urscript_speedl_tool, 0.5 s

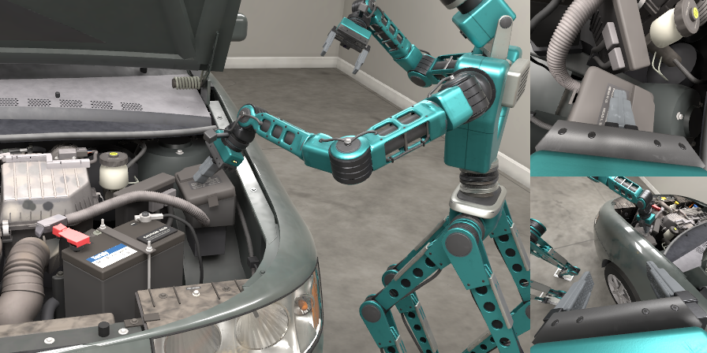R 247 436 1951, -35 61 -71, -91 -41 9, 94. L -113 676 1591, -58 81 9, -43 -39 81, 0. Camera 992, 3 38 92, 100 -7 0

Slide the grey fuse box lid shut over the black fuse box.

speedl(in_tool([0.000, 0.000, 0.000, 0.00, 0.00, 0.00]), a=5) # right
rq_move(0) # right
speedl(in_tool([-0.029, -0.019, 0.011, 0.01, -0.01, 0.00]), a=5) # left
rq_move(255) # left
